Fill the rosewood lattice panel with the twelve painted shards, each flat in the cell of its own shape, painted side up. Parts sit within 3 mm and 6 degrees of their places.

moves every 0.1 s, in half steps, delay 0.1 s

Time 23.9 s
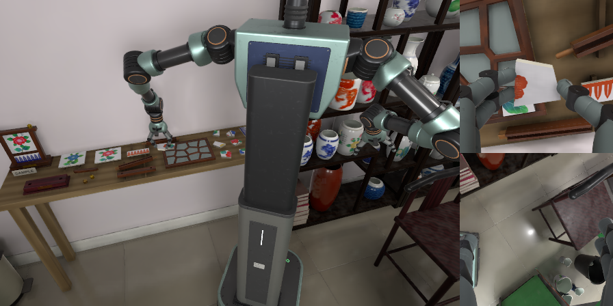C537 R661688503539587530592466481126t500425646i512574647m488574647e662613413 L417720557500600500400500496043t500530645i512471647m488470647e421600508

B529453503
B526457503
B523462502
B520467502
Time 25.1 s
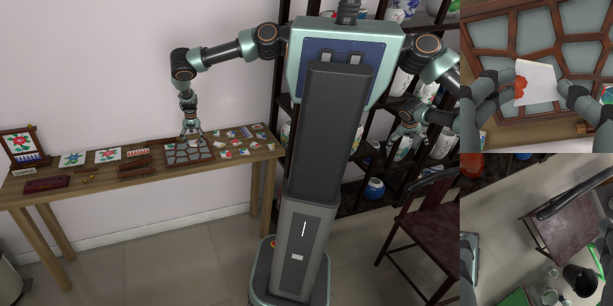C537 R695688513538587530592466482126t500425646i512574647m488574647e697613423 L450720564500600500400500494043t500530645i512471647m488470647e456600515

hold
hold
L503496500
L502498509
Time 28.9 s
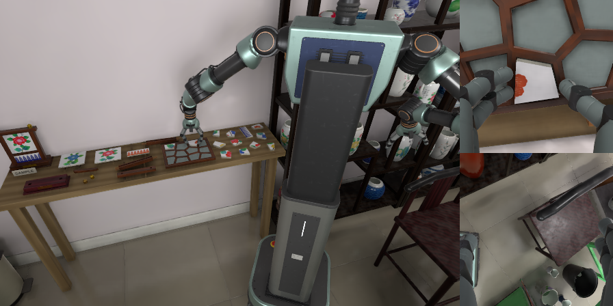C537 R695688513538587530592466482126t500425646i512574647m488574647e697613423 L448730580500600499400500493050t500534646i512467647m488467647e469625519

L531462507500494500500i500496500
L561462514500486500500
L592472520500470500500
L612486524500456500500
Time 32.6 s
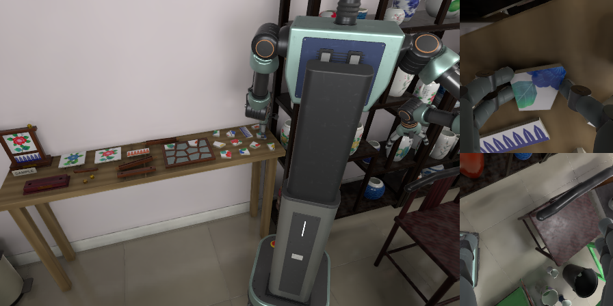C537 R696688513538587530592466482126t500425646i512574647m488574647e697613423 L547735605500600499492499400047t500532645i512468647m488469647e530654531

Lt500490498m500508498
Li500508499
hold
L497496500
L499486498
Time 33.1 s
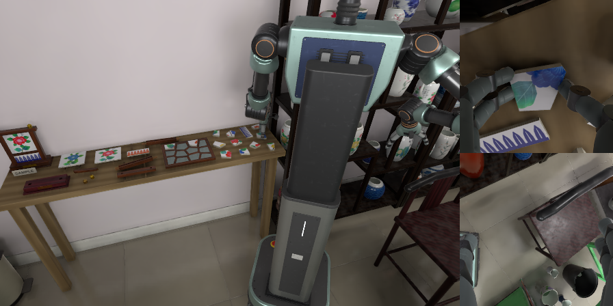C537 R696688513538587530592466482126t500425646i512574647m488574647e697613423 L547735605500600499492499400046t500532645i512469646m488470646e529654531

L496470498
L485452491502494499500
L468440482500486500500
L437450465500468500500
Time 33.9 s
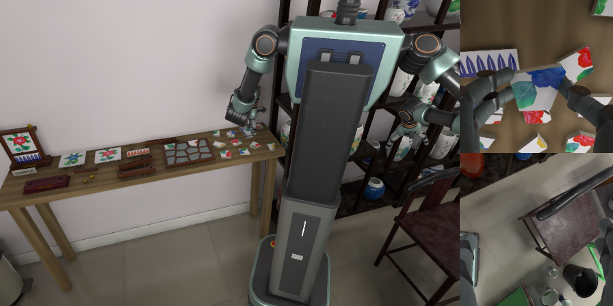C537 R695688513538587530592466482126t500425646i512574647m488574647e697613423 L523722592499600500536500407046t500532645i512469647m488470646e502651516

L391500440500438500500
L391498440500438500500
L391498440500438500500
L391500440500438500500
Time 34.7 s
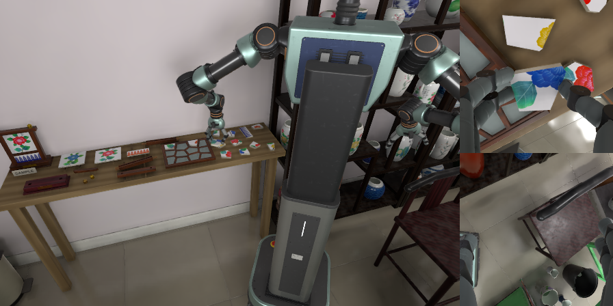C537 R695688513538587530592466482126t500425646i512574647m488574647e697613423 L476722566500600500596500472046t500532645i512469647m488470646e460612508

L399508444500442500500
L409510451500448500500
L423512459500456500500
L447510470500468500500
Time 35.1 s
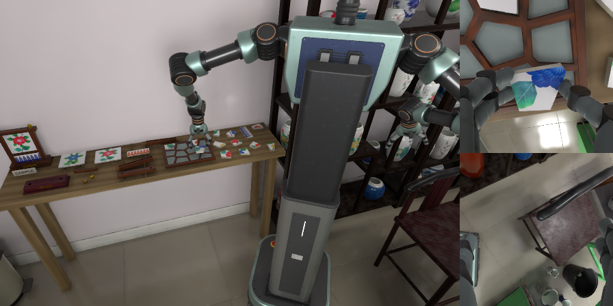C537 R695688513538587530592466482126t500425646i512574647m488574647e697613423 L456725555500600500599500511046t500532645i512469647m488470646e456602510

L468508482500480503500
L484504489500490503500
hold
hold
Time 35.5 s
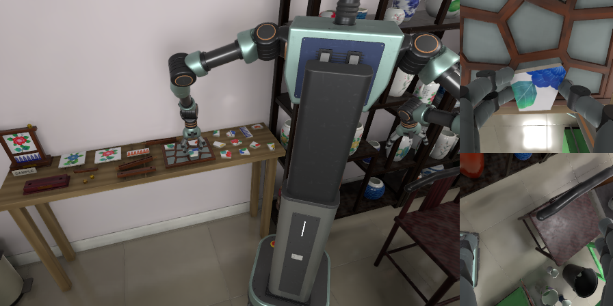C537 R695688513538587530592466482126t500425646i512574647m488574647e697613423 L452726553499600500598501521046t500532645i512469647m488470646e456602509

hold
hold
hold
L503498500
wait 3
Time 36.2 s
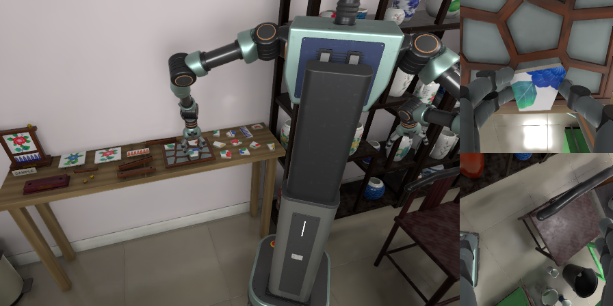C537 R695688513538587530592466482126t500425646i512574647m488574647e697613423 L452726553499600500598501520046t500532645i512469647m488470646e456602509

L500508500502500499500
L500518500500502497500
L502520499
L502514499t500492499i500506499m500506499
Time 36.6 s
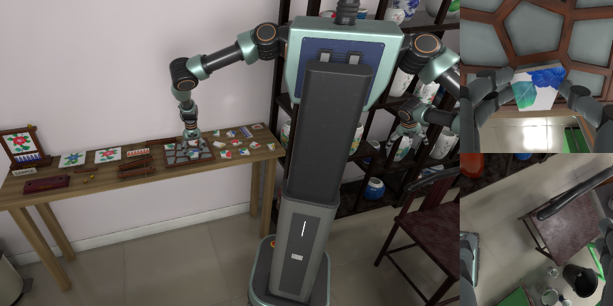C537 R695688513538587530592466482126t500425646i512574647m488574647e697613423 L452730553501600500598499519046t500532645i512469647m488470646e458608506

Lt500497500i500502500m500502500
Lt500501500i500499500m500499500
Lt500502500i500498500m500498500
Lt500503500i500497500m500497500
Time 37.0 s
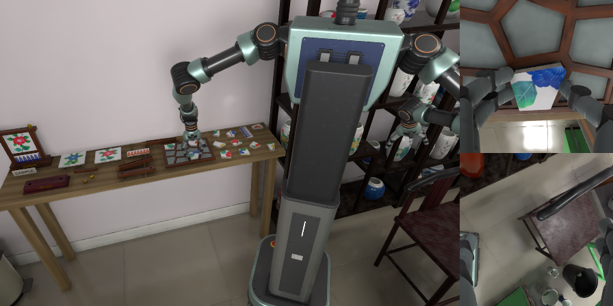C537 R695688513538587530592466482126t500425646i512574647m488574647e697613423 L452730553501600500598500519049t500534646i512467647m488468647e459609505

hold
Li500498500m500498500
Lm500498500
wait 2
L500486500t500505500i500495500m500495500
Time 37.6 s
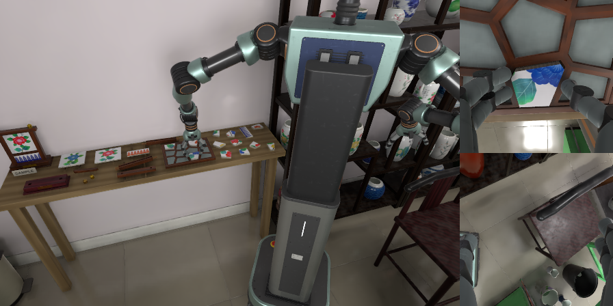C537 R695688513538587530592466482126t500425646i512574647m488574647e697613423 L452730553501600500598500519053t500536646i512465647m488465646e459609505

L502470503m500495500
L523462523500496500500
L544464547500488500500
L562474571500476500500
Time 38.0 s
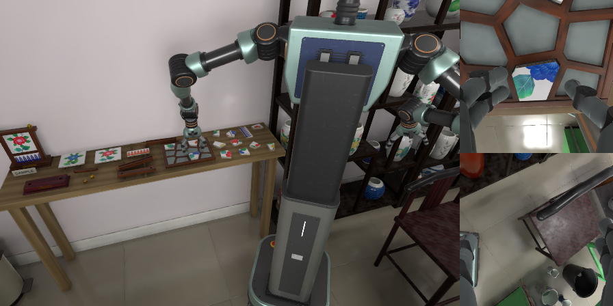C537 R695688513538587530592466482126t500425646i512574647m488574647e697613423 L455724556500600500598500521062t500540646i512461647m488461646e456601511

L576486588500466500500
L585494596500460500500
L583498595500458500500
L582500593501458502500
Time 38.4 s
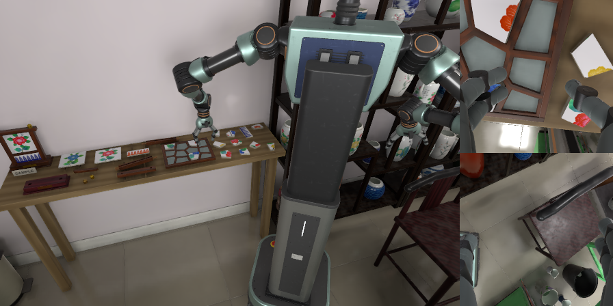C537 R695688513538587530592466482126t500425646i512574647m488574647e697613423 L471722575500600500589500546063t500541646i512461647m488461646e465620512

L585502596501458502500
L586506598500458500500
L583510595500460500500
L571512582501466502500
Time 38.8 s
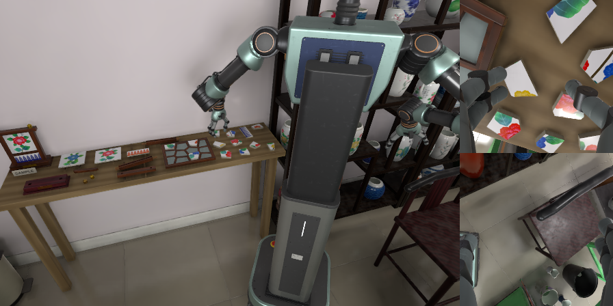C537 R695688513538587530592466482126t500425646i512574647m488574647e697613423 L489723596500600499570500571063t500541646i512461647m488461646e485640524

L559516566501470502500
L542516548503478500500
L525512529502486499500
L510506513
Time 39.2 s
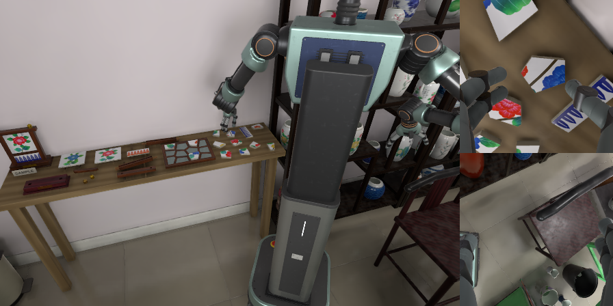C537 R696688513538587530592466482126t500425646i512574647m488574647e697613423 L501727609500600500555500584063t500541646i512461647m488461646e498644534

hold
hold
hold
hold
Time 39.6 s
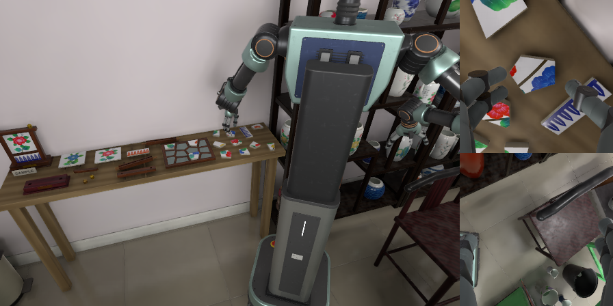C537 R695688513538587530592466482126t500425646i512574647m488574647e697613423 L501727610500600500554500584063t500541646i512461647m488461646e499645535

hold
L498498497
L496498495
hold
L499498498
hold
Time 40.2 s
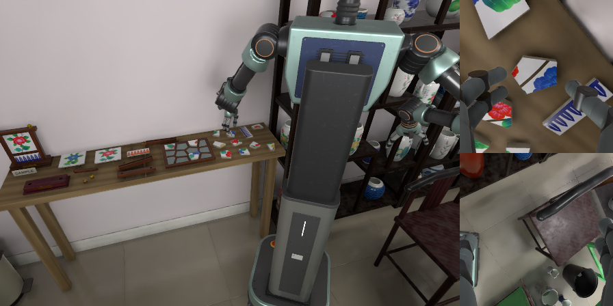C537 R695688513538587530592466482126t500425646i512574647m488574647e697613423 L501727610500600500554500584063t500541646i512461647m488461646e498644534

hold
L500512497501498502500
L500526497
L500532497
L502530499t500496500i500504500m500504500
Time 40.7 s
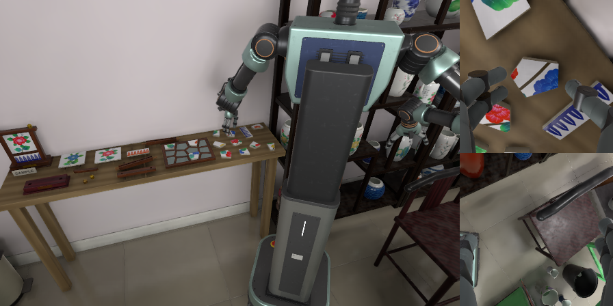C537 R695688513538587530592466482126t500425646i512574647m488574647e697613423 L501731610500600500553500585063t500541646i512461647m488461646e501645536

L502520499t500495500i500505500m500505500
L499508498t500495500i500505500
L499504498t500495500i500505500m500505500
Lt500495500i500505500m500505500
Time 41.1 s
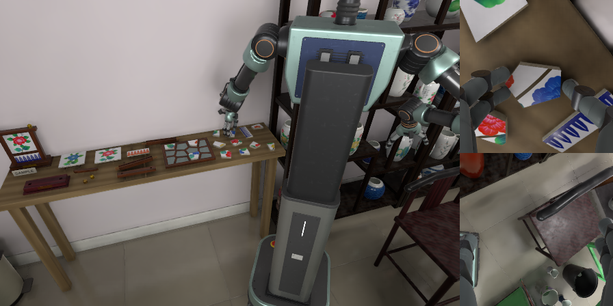C537 R695688513538587530592466482126t500425646i512574647m488574647e697613423 L501735610500600500553500585054t500536646i512465647m488465646e503645537

Lt500499500i500505500m500505500
Lt500498500i500502500m500501500
Lt500493498i500504499m500504499
Lt500488498i500506499m500506499
Lm500507499
Lt500489498i500508499m500508499
hold
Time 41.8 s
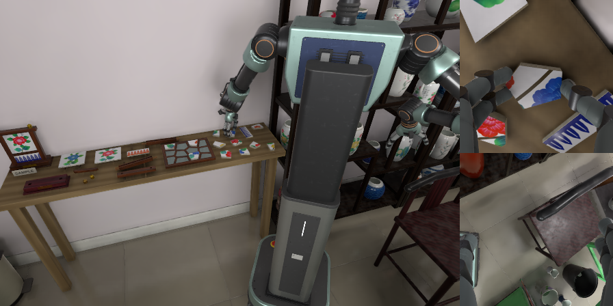C537 R695688513538587530592466482126t500425646i512574647m488574647e697613423 L501735610500600500553500585050t500534645i512467647m488467646e503646537

hold
L499484498
L498470497
L486450488500504500500
L472438476500512500500
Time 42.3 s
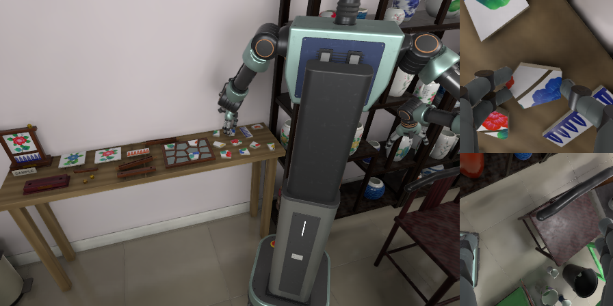C537 R695688513538587530592466482126t500425646i512574647m488574647e697613423 L500729609499600500554500584050t500534645i512467647m488467647e499645534

L446450453500528500500
L420468433499542498500
L406484421499550498500
L406494421500552500500
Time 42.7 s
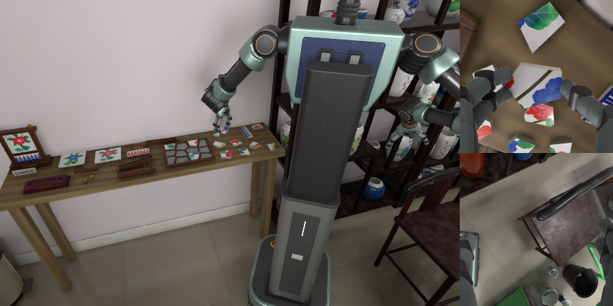C537 R695688513538587530592466482126t500425646i512574647m488574647e697613423 L485722597500600500575500566050t500534645i512467647m488467647e480636522

L403498421500552500500
L403500421499552498500
L406504421499552498500
L408508424500550500500
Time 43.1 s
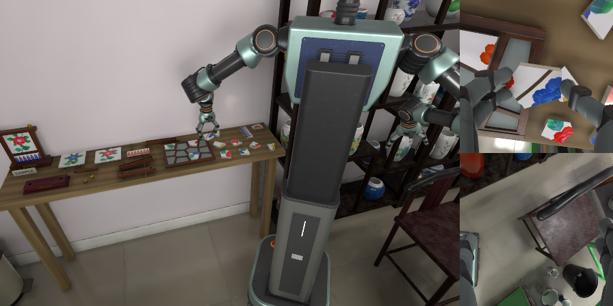C537 R695688513538587530592466482126t500425646i512574647m488574647e697613423 L465723580500600500594500533050t500534645i512467647m488467647e464619514

L417510432500546500500
L432512444500538500500
L454512460498528501500
L474510477498516501500
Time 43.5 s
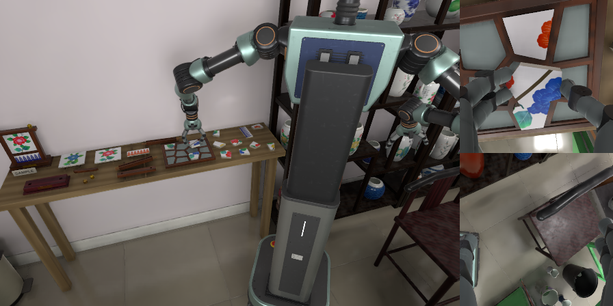C537 R695688513538587530592466482126t500425646i512574647m488574647e697613423 L450725567500600500600500505050t500534645i512467647m488467647e460611512

L489506489500508500500
hold
hold
hold
hold
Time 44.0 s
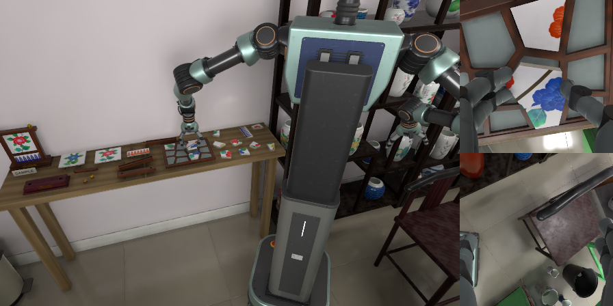C537 R695688513538587530592466482126t500425646i512574647m488574647e697613423 L448726566500600500600500502050t500534645i512467647m488467647e460612511

hold
L504498499
hold
L503498500
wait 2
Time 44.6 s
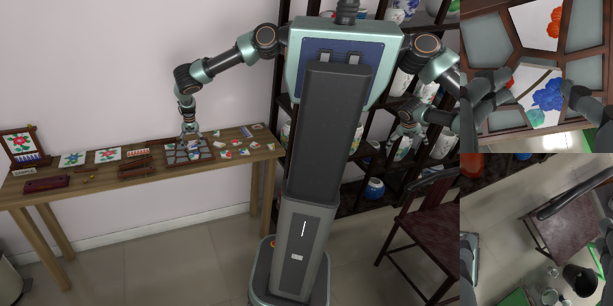C537 R695688513538587530592466482126t500425646i512574647m488574647e697613423 L449726566500600500600500502050t500534645i512467647m488467647e460612511

L498508501
L498518501501498502500
L500518500
L502510499500500500500t500492499i500506499m500506499
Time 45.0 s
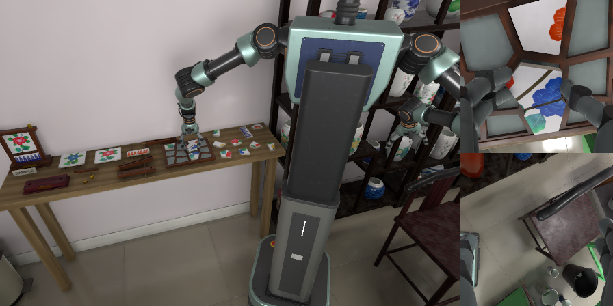C537 R695688513538587530592466482126t500425646i512574647m488574647e697613423 L448729567500600500600500503050t500534645i512467647m488467647e463616510

L502504499t500497500i500502500m500502500
Lt500501500i500499500m500499500
Lt500502500i500498500m500498500
Lt500503500i500496500m500496500
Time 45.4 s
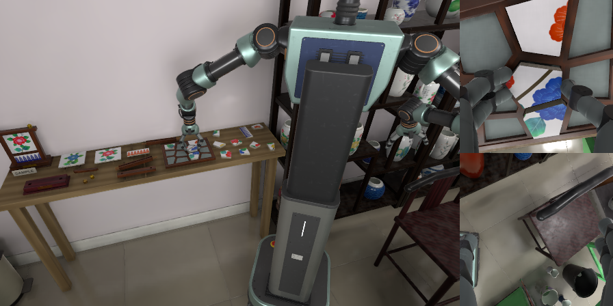C537 R695688513538587530592466482126t500425646i512574647m488574647e697613423 L449730566500600500600500502053t500536646i512466647m488465647e463617510

Li500497500m500497500
Lm500498500
hold
hold
Lt500501500
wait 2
L500486500t500498500i500501500m500501500
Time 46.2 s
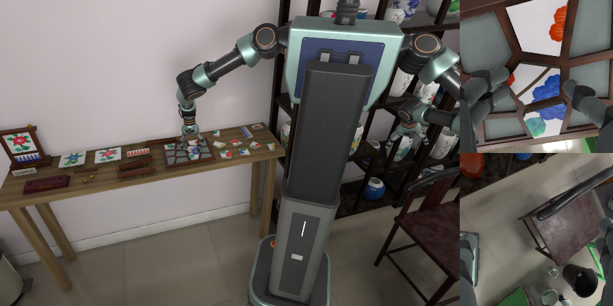C537 R695688513538587530592466482126t500425646i512574647m488574647e697613423 L449730567500600500600500502058t500538646i512463647m488463647e463617510

L503472500t500494499i500504499m500504499
L525464503500508500500t500499500i500501500m500501500
L555462508500520500500t500495499i500504499m500504499
L584472511500546500500t500499500i500502500m500502500
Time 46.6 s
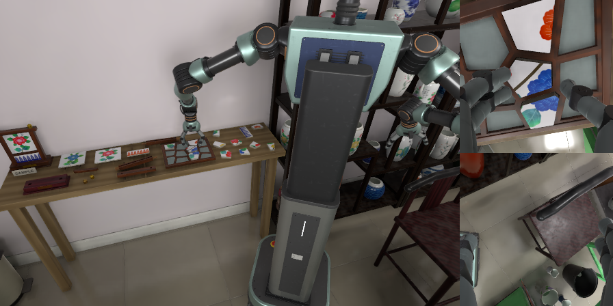C537 R695688513538587530592466482126t500425646i512574647m488574647e697613423 L454724568500600500600500495053t500535645i512465647m488465646e459609512

L601486513500570500500t500496500i500503500
L606494516500582500500t500501500i500501500
L606496516499586498500
L606498516499588498500
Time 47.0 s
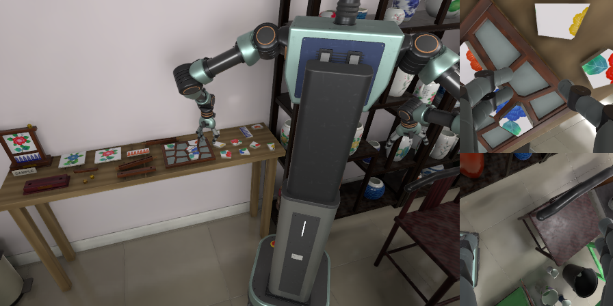C537 R695688513538587530592466482126t500425646i512574647m488574647e697613423 L476722571500600500581500441049t500533645i512467646m488467646e462615509

L606500516500586500500
L606500516500586500500
L606500516500588500500
L606502516500588500500
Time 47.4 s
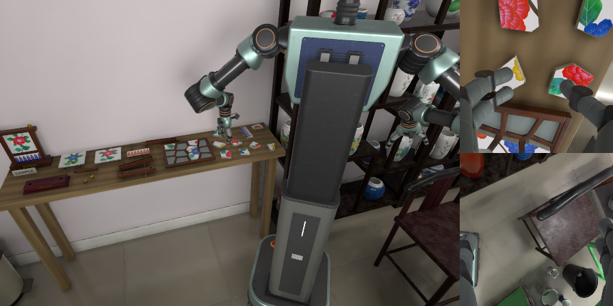C537 R695688513538587530592466482126t500425646i512574647m488574647e697613423 L499722575500600500529500404050t500534645i512467646m488467646e475633505

L609504517500588500500
L605508515500586500500
L603512516500586500500
L587514514500574500500
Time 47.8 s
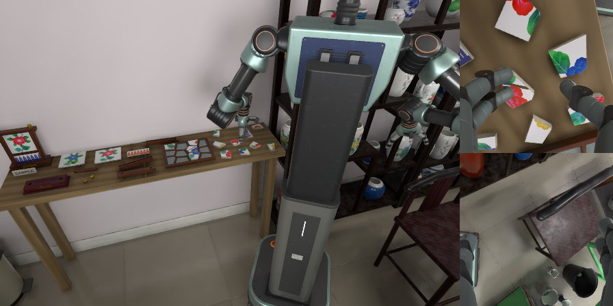C537 R695688513538587530592466482126t500425646i512574647m488574647e697613423 L522724579500600500466500406050t500534645i512467646m488467646e498649505

L573516509500562500500
L550516506500546500500
L531512504500528500500
L511506501500514500500
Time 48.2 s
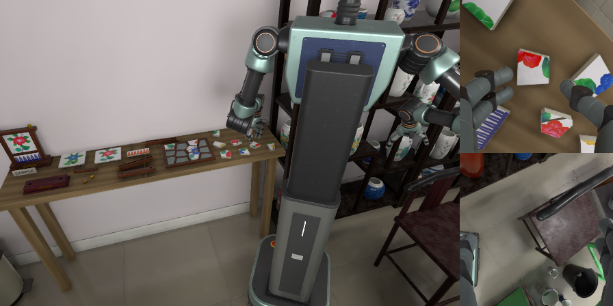C537 R696688513538587530592466482126t500425646i512574647m488574647e697613423 L534727580500600500435500424050t500534645i512467646m488467646e512654506

L502502499
hold
hold
L500498500
hold
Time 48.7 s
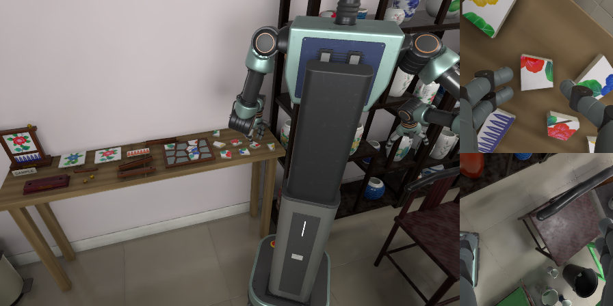C537 R695688513538587530592466482126t500425646i512574647m488574647e697613423 L534727581499600500434500425050t500534645i512467646m488467646e512654506

L497498500
hold
hold
hold
L497514500499500498500
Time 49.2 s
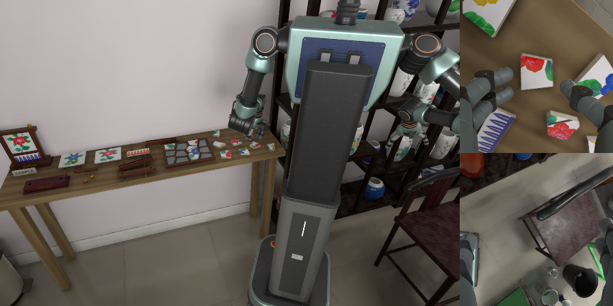C537 R695688513538587530592466482126t500425646i512574647m488574647e697613423 L534727581500600500434500425050t500534645i512467646m488467646e512654506

L497528500
L497532500
L499530498t500496500i500504500m500503500
L499520498m500504500
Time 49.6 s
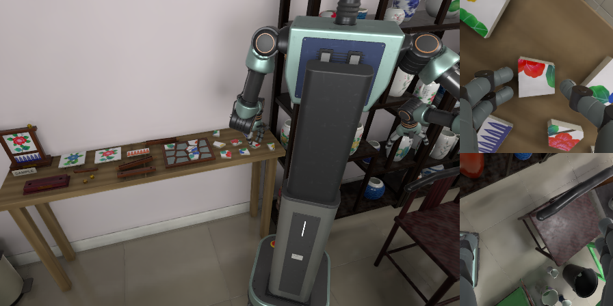C537 R695688513538587530592466482126t500425646i512574647m488574647e697613423 L534734581500600499434500425049t500534645i512468646m488467646e513655507

L500510500t500496500i500505500m500504500
Lt500496500i500505500m500504500
Lt500496500i500504500m500504500
Lt500501500i500499500m500504500
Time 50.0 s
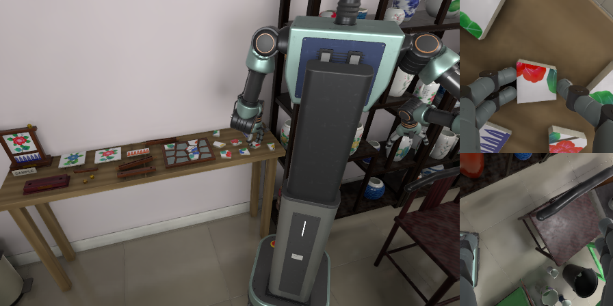C537 R695688513538587530592466482126t500425646i512574647m488574647e697613423 L534735581500600500434500425041t500530645i512472647m488472646e514655507

L499500498t500501500i500499500m500504500
Lt500497500i500503500m500501500
Lt500491498i500506499m500503499
Lt500488497i500508498m500505499
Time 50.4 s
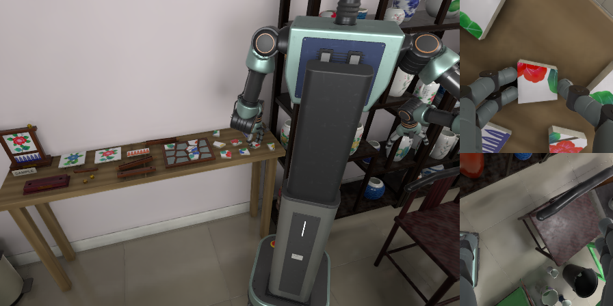C537 R695688513538587530592466482126t500425646i512574647m488574647e697613423 L534735581500600500434500425040t500530645i512473647m488473646e514655507

hold
Li500508498m500507498
hold
L500490500
L500476500m500507499
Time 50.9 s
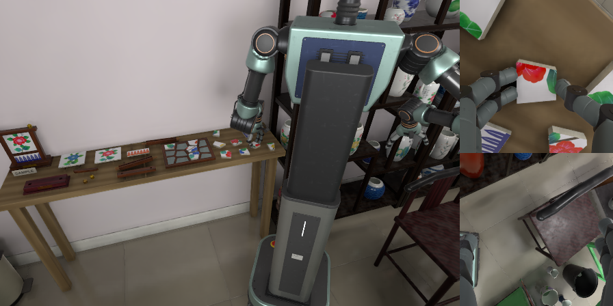C537 R695688513538587530592466482126t500425646i512574647m488574647e697613423 L534735581500600500434500425038t500528645i512473646m488473646e514655507

L488460497500498500500
L469442493500494500500
L437442488500488500500
L401460480500480500500
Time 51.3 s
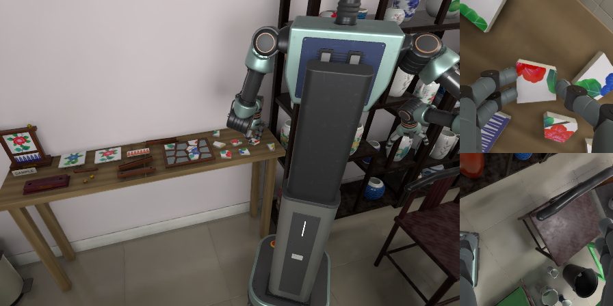C537 R696688513538587530592466482126t500425646i512574647m488574647e697613423 L530726580500600500436500423038t500528645i512473646m488473646e504652505

L378480476500474500500
L370492476500474500500
L370496476500474500500
L372498475500472500500
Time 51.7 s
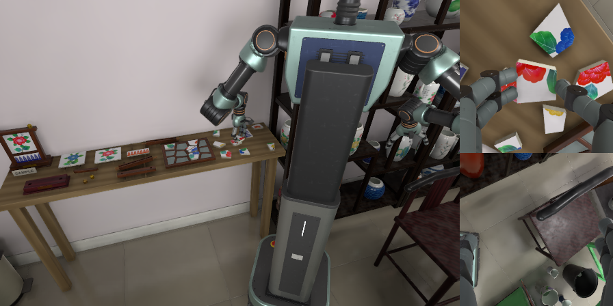C537 R695688513538587530592466482126t500425646i512574647m488574647e697613423 L504722575500600500451500413038t500528645i512473646m488473646e476634505

L372500475500472500500
L372500478500472500500
L373500477500474500500
L370498476500474500500
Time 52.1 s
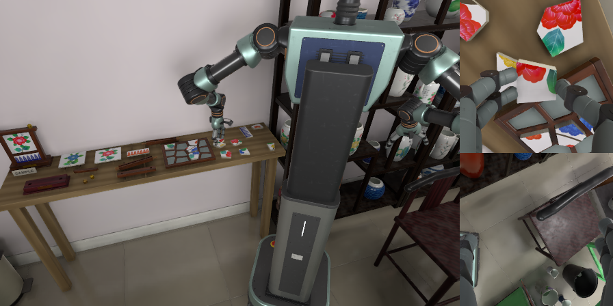C537 R695688513538587530592466482126t500425646i512574647m488574647e697613423 L477722570500600500470500405038t500528645i512473646m488473646e461613510

L374498478500474500500
L373500477500472500500
L376504474501472502500
L375506475501474502500
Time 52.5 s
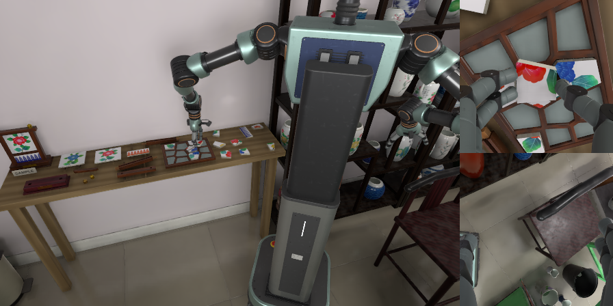C537 R695688513538587530592466482126t500425646i512574647m488574647e697613423 L449722565500600500490500400038t500528645i512473646m488473646e457604513

L384508478500476500500
L396512480498478501500
L421514483500482503500
L449512489500488503500
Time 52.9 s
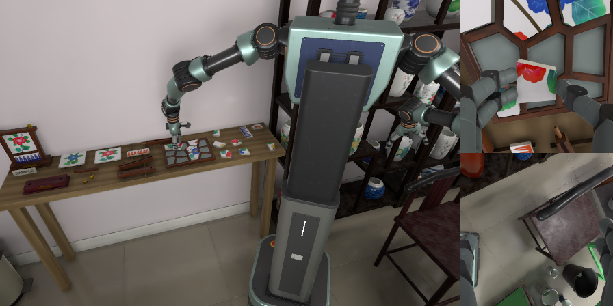C537 R695688513538587530592466482126t500425646i512574647m488574647e697613423 L425725560500600500507500400038t500528645i512473646m488473646e462614514

L472506494498494501500
L489502496
hold
L502498499501500502500
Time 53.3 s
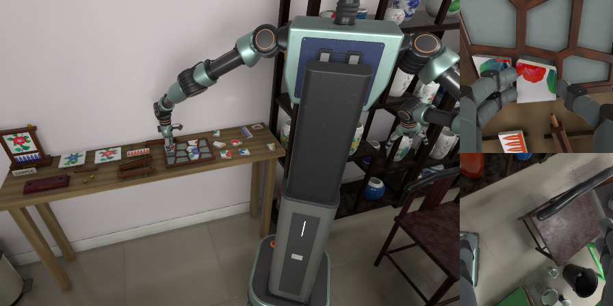C537 R695688513538587530592466482126t500425646i512574647m488574647e697613423 L419726559500600500511500401038t500528645i512473646m488473646e464618517

hold
hold
L502504499510498500500
L502512496518496501500
